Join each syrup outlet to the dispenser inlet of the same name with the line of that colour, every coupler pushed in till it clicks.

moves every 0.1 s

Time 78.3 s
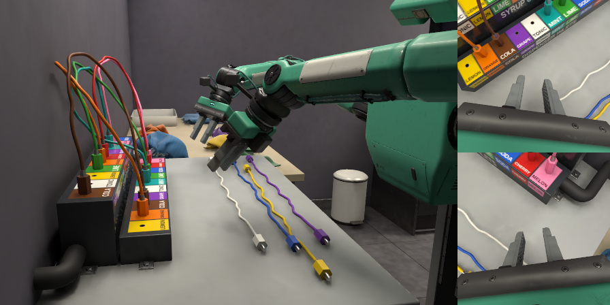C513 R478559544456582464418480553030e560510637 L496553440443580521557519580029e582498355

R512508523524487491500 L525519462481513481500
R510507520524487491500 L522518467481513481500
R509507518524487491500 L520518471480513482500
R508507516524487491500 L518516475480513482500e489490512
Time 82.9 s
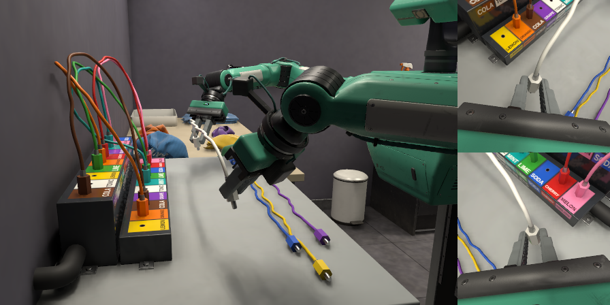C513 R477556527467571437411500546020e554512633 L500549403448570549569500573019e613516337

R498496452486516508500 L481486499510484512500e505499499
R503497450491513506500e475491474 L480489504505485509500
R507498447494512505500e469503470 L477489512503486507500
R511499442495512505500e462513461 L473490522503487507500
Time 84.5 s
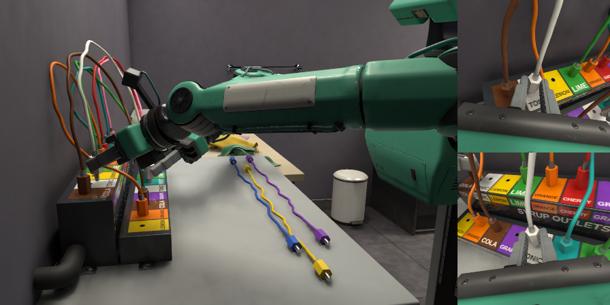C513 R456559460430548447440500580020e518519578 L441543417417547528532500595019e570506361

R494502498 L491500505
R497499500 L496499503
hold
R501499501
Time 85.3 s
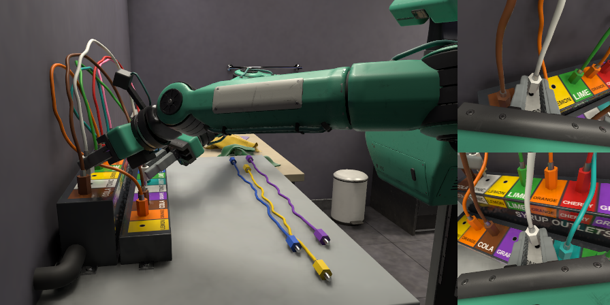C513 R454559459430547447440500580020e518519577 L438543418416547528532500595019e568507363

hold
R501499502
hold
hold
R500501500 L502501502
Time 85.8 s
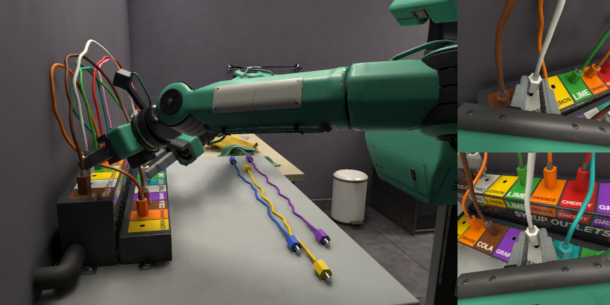C513 R454559460430547447440500580020e518519577 L438543418416547528532500595019e568507363

R500503500 L502503502
R501505500 L501506501
R501506501 L501507501
R501509501 L502509501
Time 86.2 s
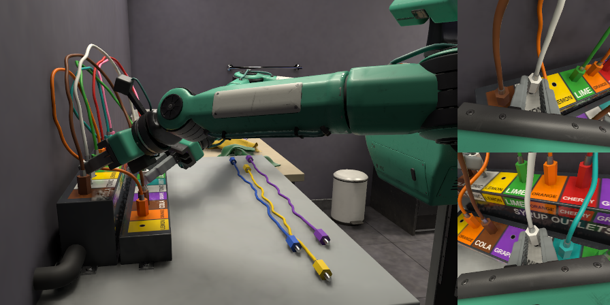C513 R453562459430547447440500580020e518521577 L438545418416547528531500595019e568508363

R501511501 L502511502
R501514501 L501515502
R500515501e499509498 L501515502
R500515500e499504496 L501515502
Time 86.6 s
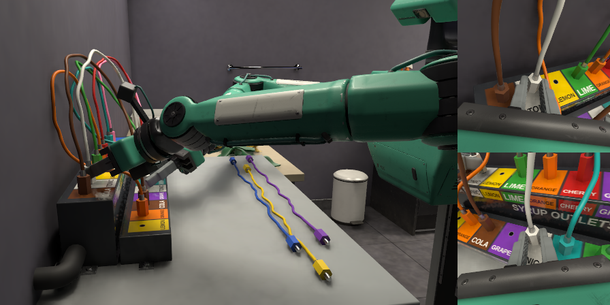C513 R454565460429546447440499580020e518525577 L438548418415545528531500595019e567510363

R500509500 L501511502
R500504500 L501504502
R500499500 L501499502
R500497500 L501498502
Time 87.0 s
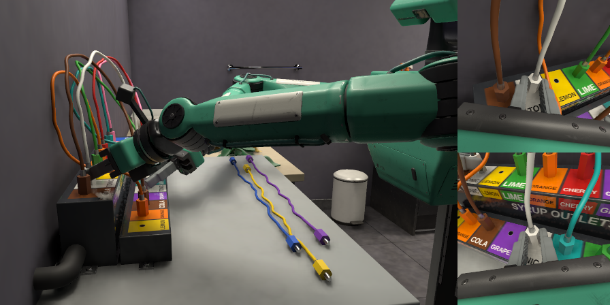C513 R454565460430547447440500580020e518524577 L438548418416546528531500595019e567510363

hold
hold
R501497501500500501515 L501497502500500500514
R501497501499500501510 L501497502500500500510
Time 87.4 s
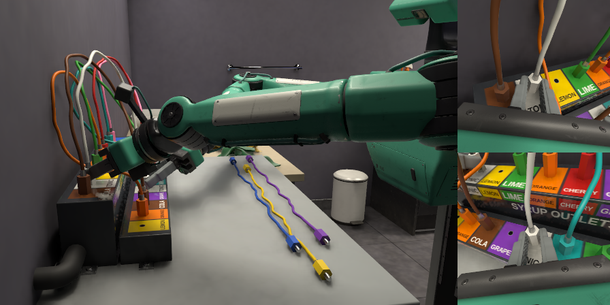C513 R453565459430548447440500580021e518523577 L438548419416547528531500595025e567509363

hold
R501500501500500500500
hold
hold
hold
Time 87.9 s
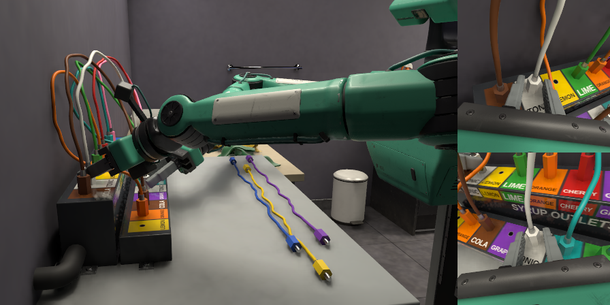C513 R453564459430547447440500580030e518523577 L438548419416547528531500595029e567509363

R507496506 L512496496
R514493511 L523492492e516495487
R519490514 L535488493e524493482
R522489515 L543488498e529495479
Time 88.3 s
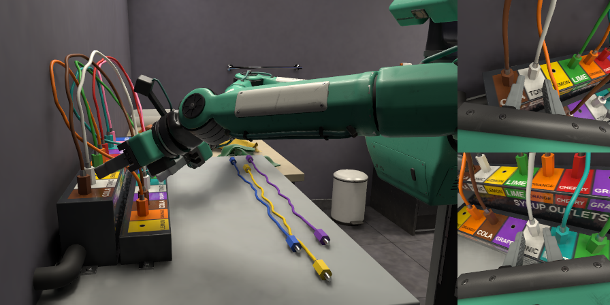C513 R459561464430547447440500580030e519522581 L449544416416547528531500595029e574507357

R521489517 L547491500e530499479
R520487516501499499500 L548493502e532501479
R523487518503498498500 L552496501499501499500e535502479
R527488523505497498500 L557499499498502498500e538503480
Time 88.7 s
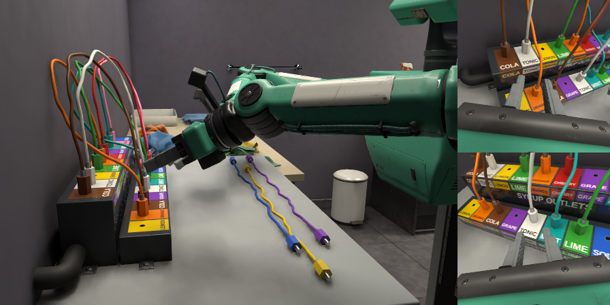C513 R469556471431550447438498578030e522517590 L470542415417548528532501595029e590507347

R533494534509495497500e515477528 L562502495494504495500e542501481
R537500544513493495500e521473535 L565505491491507491500e545501483
R539503553517491493500 L564510487487509488500e543501486
R539506557521489491500 L560516484484511486500e537504489
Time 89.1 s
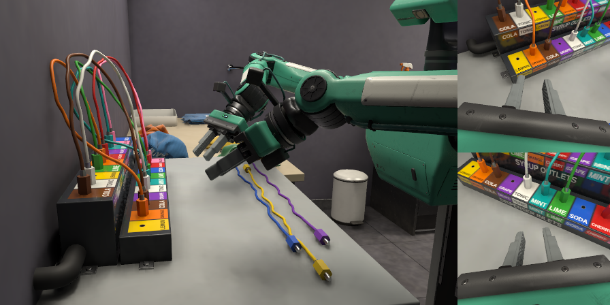C513 R485557490441565452429488570030e531507605 L497546410426562527542510590029e609508339

R536506556523488490500 L552519482482513483500e526503493
R533507553524488490500 L546521481481514482500e516501497
R528508548524487490500 L539521483480514482500
R525508543524487490500 L534519484480514482500
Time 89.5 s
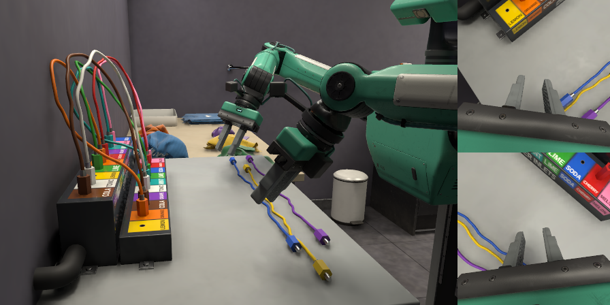C513 R499560511460586468416479549030e543498617 L516555402449584519562521575029e619509337

R523508539524487490500 L530518486480514482500
R521508535524487490500 L528517487480514482500
R518507530524488490500 L525516488480514482500e481483509
R516507526524488490500 L522515490479514482500
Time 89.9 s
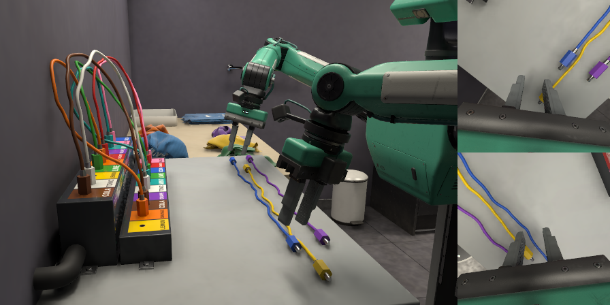C513 R508563525477597494405479525030e545494617 L527562396474596500582522553029e615505338

R514508523524487491500 L520514491479514482500
R512510521524487491500 L518514493480513482500
R511512518524488491500 L516514494480513483500e467489514
R510513515524488491500 L515514495480513483500e466496513
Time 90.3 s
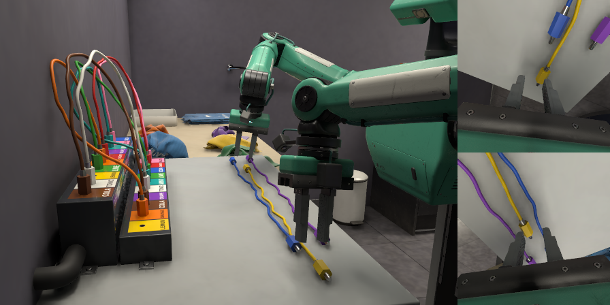C513 R513568534489596525401488500030e540490608 L534569393496596473595513530029e604499344

R508513512520490492500 L512513496483512485500e468497514
R506511510517492493500 L509510497486509488500e473494514
R505508507512494495500 L507506499490507491500
R504505505508495497500 L505504500493505494500
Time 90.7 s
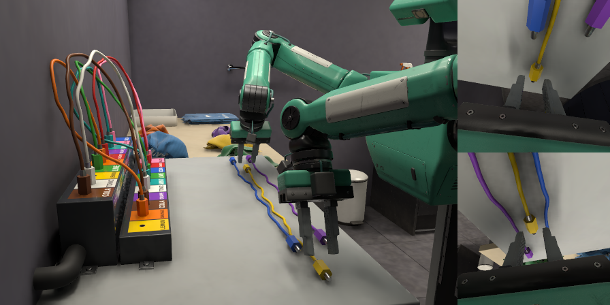C513 R515573537494589545401499487030e534489597 L537573392506589455599501516029e593497349

L503501500
hold
hold
hold
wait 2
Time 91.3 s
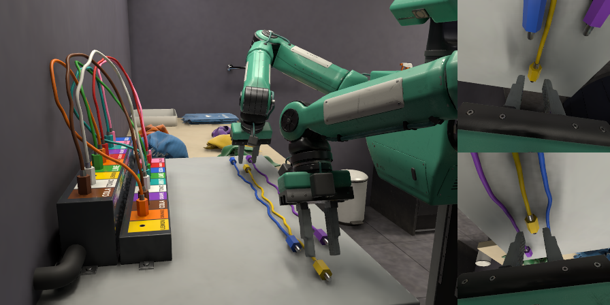C513 R515573537494588546401500486030e534489596 L537573392507588454599500515029e591497350

R501500500
hold
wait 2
R501506500 L501506499
R502511500 L501512498
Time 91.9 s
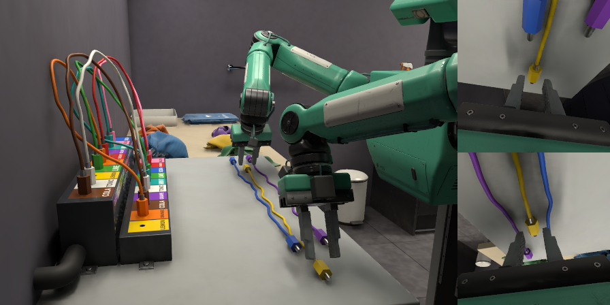C513 R515575537493588546401500486030e533490596 L538575391507588454599500515029e591497350

R501513501 L501514499
R501511501 L501512500
R501507501 L501506501
L501501501
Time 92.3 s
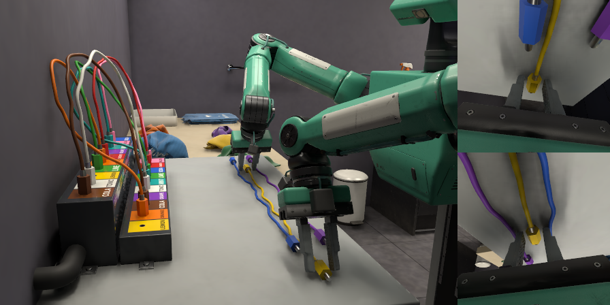C513 R515579537493588546401500486029e532492595 L538579391507588454599500515029e590500349

hold
R501500500500500500471 L500499501500500500471
R501499500e500497496
L501499500
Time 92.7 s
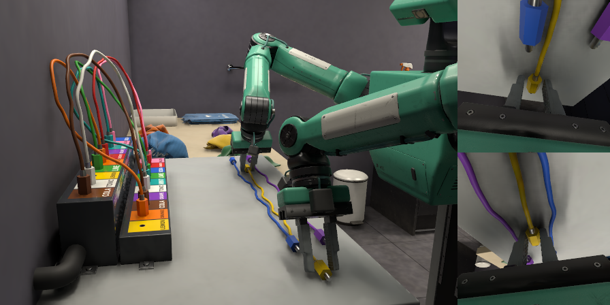C513 R515579537493588547401500486020e532492594 L537579391507588454599500515029e590500349

hold
hold
hold
hold
hold
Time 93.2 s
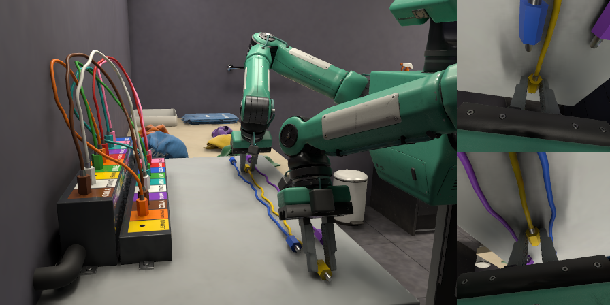C513 R515579537493588547401500486020e532491594 L537579391507589454599500515019e590500349

R501486500494500499500 L501486501506500501500
R500473499488501498500 L500473501512499502500
R499470495481504498500 L498469500519496504500e533502485
R496477491476506498500 L495475498524493505500
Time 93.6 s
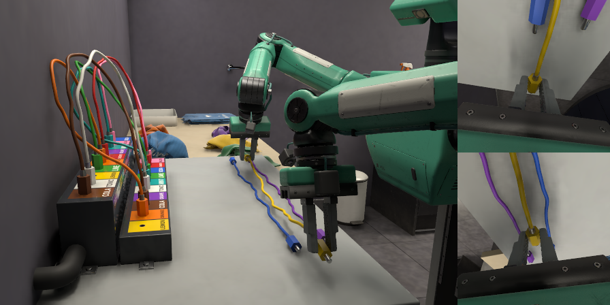C513 R515569535497596527401499489020e538491605 L536569391504597474598500519019e600500345

R491481488473509498500 L491480496526491506500
R490483486473510498500 L489484495525490506500
R488484483474511499500e514515527 L487486494524489508500
R486484482475511500500e512514521 L486488492524488509500
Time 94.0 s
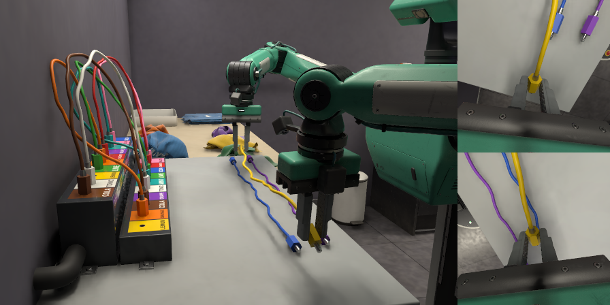C513 R509562529499599488400500505020e545497619 L531563389496599512594500534019e614508338

R485484479475512502500e510515518 L484490489523487510500
R482484476475514503500e508515516 L481491487522485511500
R480484473476515504500 L479491488521485512500
R479484471476515506500 L477492489520484513500
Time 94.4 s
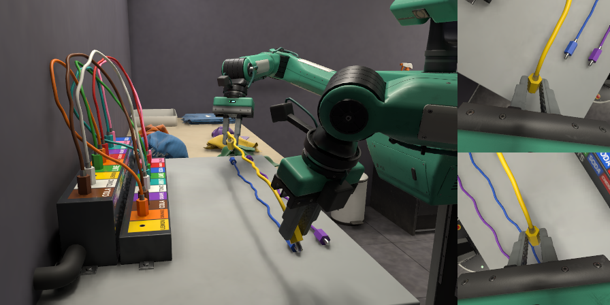C513 R501555518488589455403500526020e548503625 L522559383475588540585500553019e624516335

R479484469477516507500 L475492491519483514500
R479483467478516508500 L474492493518483515500
R479484463480517510500 L473493494516483516500
R478484457481518511500e484491479 L472494494514482516500
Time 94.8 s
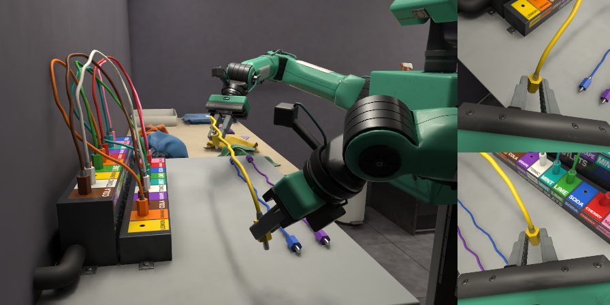C513 R491549503464569437413499549020e547505624 L510556380446568550568500573019e630522333

R479485449485516509500e474488464 L475496499510483513500
R479487443489514507500e466491451 L479497505506485509500
R481490439493512505500e463496442 L484498514503488506500
R485492437495511505500e464501436 L489498522502491505500
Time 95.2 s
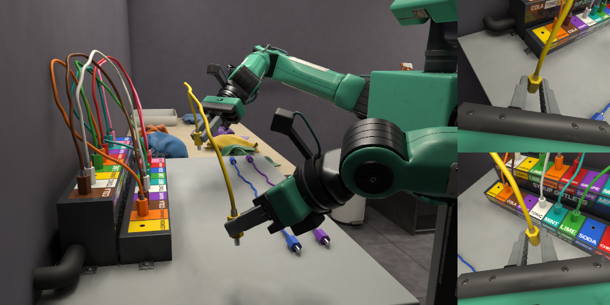C513 R481544478446556437424500565020e534501606 L501556383429556542551500586019e630523333

R487493437496510505500e468502433 L492497527502491504500e488490502
R486494438497510504500e474503432 L492497531502491504500e483486502
R482495440497510504500e479505432 L489497536501491504500
R476496443497510504500e484508433 L484499539502491504500
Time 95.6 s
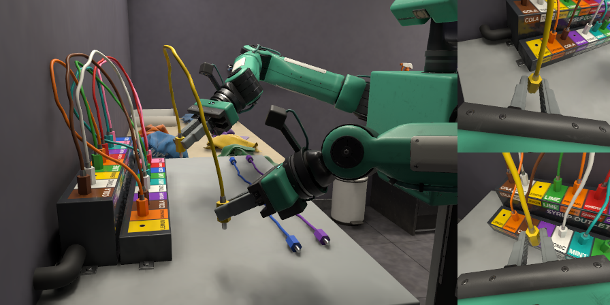C513 R473542452434550444435500576020e522501578 L497555396421551534539501592019e624518334

R466498457497508503500e489510446 L472499535502492504500
R459499472498505502500e493511460 L462500528502494503500
R458499483499502502500e496509472 L458501521501496502500
R461499487e498507475 L459502514
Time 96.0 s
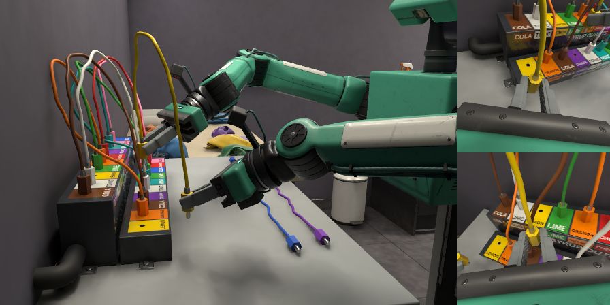C513 R455542441430548447439500580020e519505560 L480556407417547529532500595019e604514339

R463499487e498508473 L462503509
R463500485e499509470 L465504506
R468501484 L471504504
R475502485 L478504503
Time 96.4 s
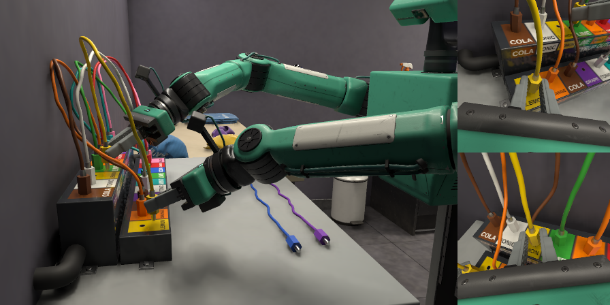C513 R439542434430548447439500580020e518508549 L466558410416547528532500595019e590513345

R484501488 L485502502
R490500492 L490502502
R496499496
hold
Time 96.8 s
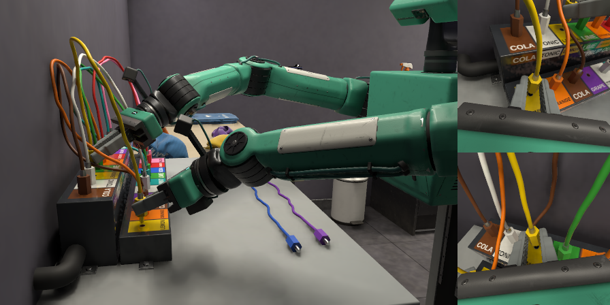C513 R435543431430547447439500580020e518510542 L462559410416547528532500595019e586514348

R501499501 L501498501
hold
hold
R502501501 L501501501
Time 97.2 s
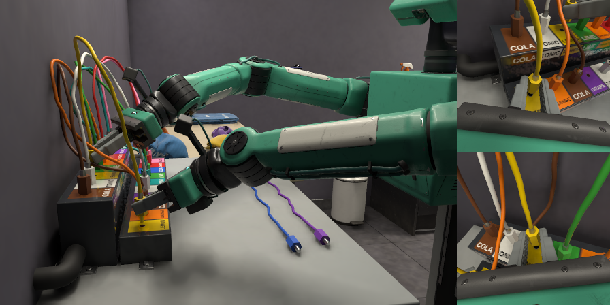C513 R435543431430547447440500580020e518510542 L462559410416547528532500595019e586514348

R502503501 L501502501
R502505501 L501504501
R502506501 L501507501
R501509501 L501509501
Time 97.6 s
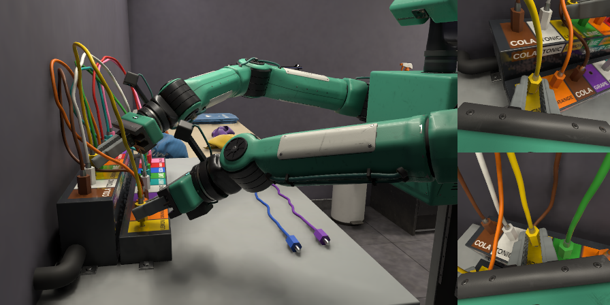C513 R435545431430547447440500580020e518512542 L462562410416547528532500595019e586515347

R501511501 L501510501
R501514500 L500514501
R501515500 L500515501
R501515500 L500514501e496502502
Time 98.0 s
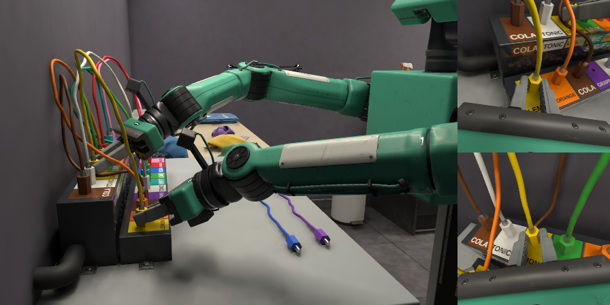C513 R435548431429545446440499580020e518514542 L462565410415545528532500595019e586519347

R501510500
R501504500 L500504501
R501499500e502494496 L500498501
R501497500 L500497501
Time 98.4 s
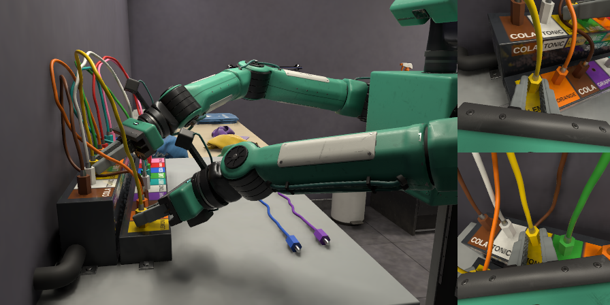C513 R435548431430547447440500580020e518513542 L462565410416547528532500595019e586518347

hold
hold
R501497501500500500514 L501497501500500500515
R501497501500500500510 L501497501500500500510
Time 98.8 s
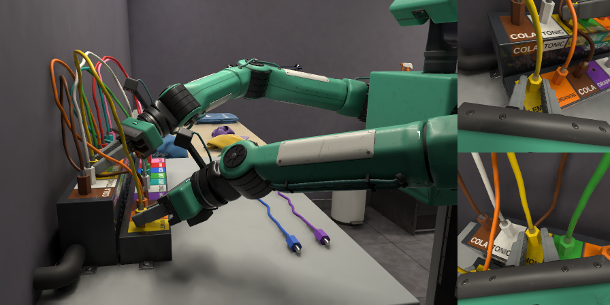C513 R435548431430548447440500580031e518512542 L462564410416547529532499595033e586517347

hold
R502499501 L501499502
hold
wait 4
R501499502
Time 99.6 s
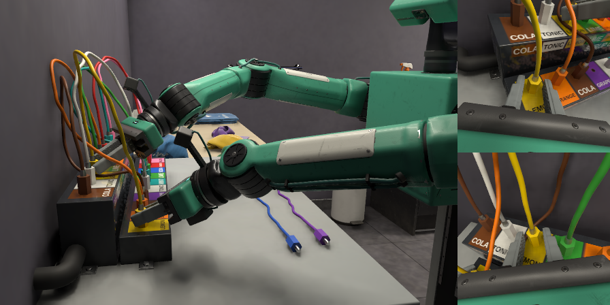C513 R435548431430548447440500580029e518512542 L462564410416547528532499595029e585516347

R502498502
R502498502
hold
hold
R509496509 L508496499
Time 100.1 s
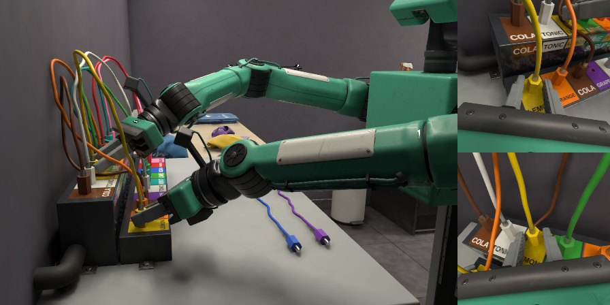C513 R436547431430548447440500580029e518512542 L462564410416547528532499595029e585516347

R518492517 L516493496
R529488521 L523490494
R538488520 L525489494
R542490518e502489527 L525488492499500500500e521492491
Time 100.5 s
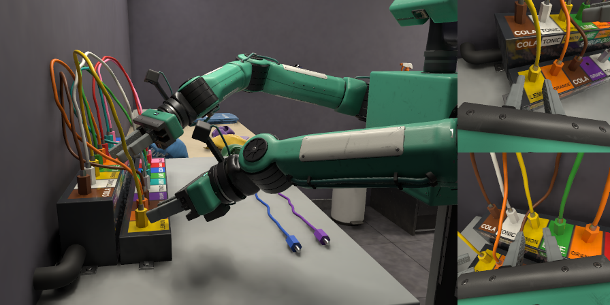C513 R447544438430547447440500580030e518508554 L470561407416547528532500595029e594516343

R544493516e502490523 L524488492499501499500
R548497517501499499500e503490523 L527487492498501498500
R551499522502498499500e504491525 L531489494496502497500
R550501533505497498500e507488533 L536493499494504495500
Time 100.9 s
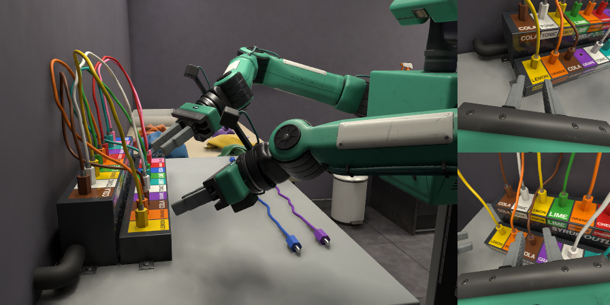C513 R467542446431548447439499579030e520503566 L482556403418550528533502594029e605512340

R546502545508496497500e511484540 L539498504492505493500
R539505554510495496500e515483547 L539500508491506492500
R533509559511494495500e518487550 L537502511491507491500
R528510561512494495500e521490551 L533503512490507491500e507503497
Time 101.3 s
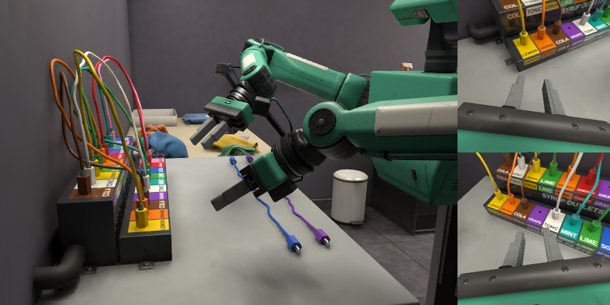C513 R485544466437558449433492574030e526496586 L498556406426562528542509590029e614509338

R525511563514493494500e524492551 L532504511490507490500e504505498
R523512564515492494500e526496550 L531504511489507490500
R522513566515492494500e529498550 L530503512488508490500
R520513566516492493500e530501547 L529504513488509489500
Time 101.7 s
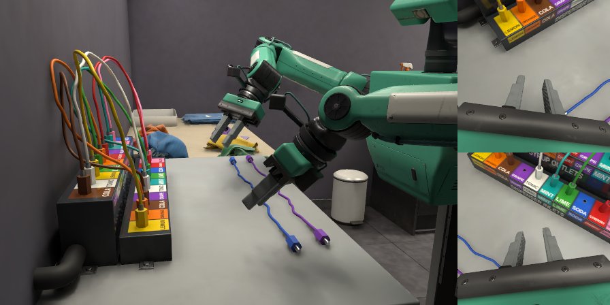C513 R495549493447572456424484563030e538494608 L512558410439575524553517583029e616509337

R519514567517491492500e531505544 L528505513487509488500
R519516567519490492500e530508539 L528505512486509487500
R519516567521489492500e528509534 L528505512484510486500
R518516566522488491500e524509526 L528506512483511485500
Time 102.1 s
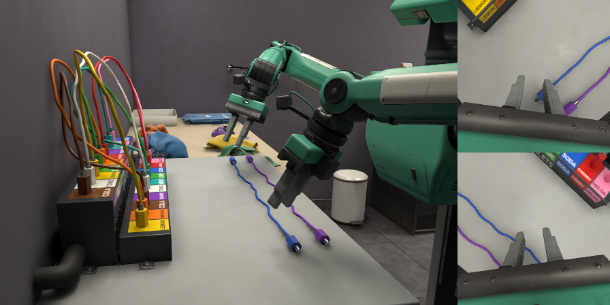C513 R504556521461587471414477546030e552497626 L524561415457589514568522570029e611502340

R517516563523487490500e519507519 L527506511482512484500
R517516557525487490500e512503512 L525507510482512483500
R516515550525487491500e505500503 L522508508482512484500
R514514542525487490500e498496497 L520508506482512484500
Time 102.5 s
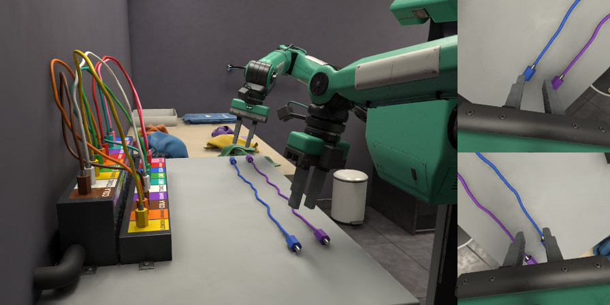C513 R511563545477597497405478521030e559499633 L534564419479598494584521550029e599491349

R513514536525487490500e492493491 L518509505482512483500
R512514531525487490500e487491485 L515512504482513483500
R511514527524487491500e485490482 L514514504482513484500
R509511521521489492500 L512513503484510487500
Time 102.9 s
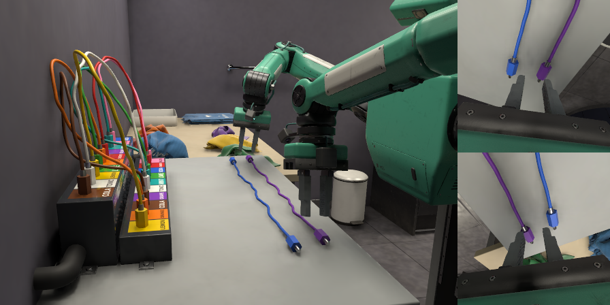C513 R516570559489595528401490496030e555496628 L541569421500595469596509528029e583484362

R507508516518491494500 L509510502487508489500
R505507511513493495500 L507508501491506492500
R504505507509495497500 L505505501494504495500
L503502500497502497500
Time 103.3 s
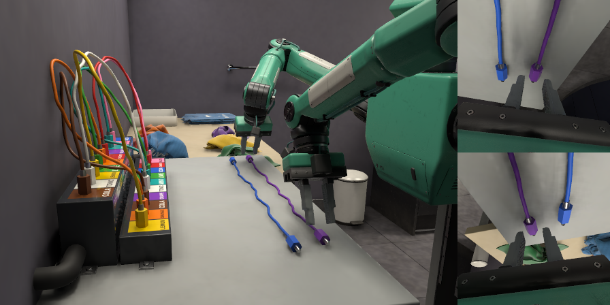C513 R518573565492589546401499484030e550495623 L544573422508589455598501518029e574482371

hold
R501498500500500500500
hold
L501500500
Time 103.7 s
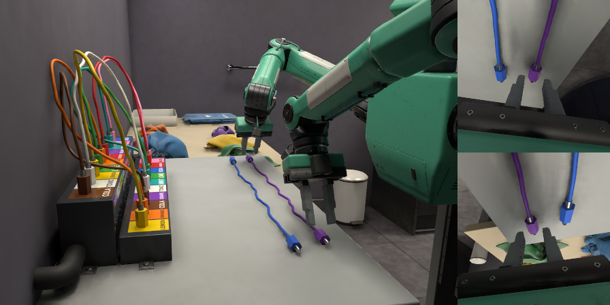C513 R519573565492588546401500483030e550494623 L544573422509588454598500518029e573482371

hold
R500500498
L501500499
R501499498
hold
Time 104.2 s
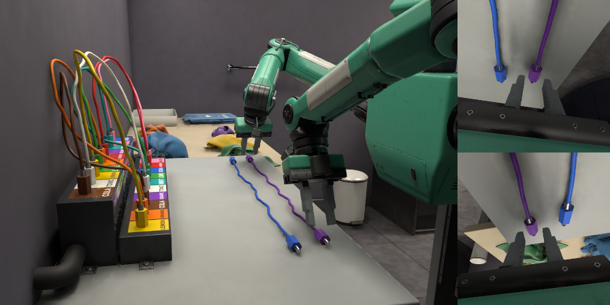C513 R518573564492588546401500483030e550494622 L544573421509588454598500518029e573483371

hold
hold
R502506504 L502505498
R503512507500501500500 L503511496
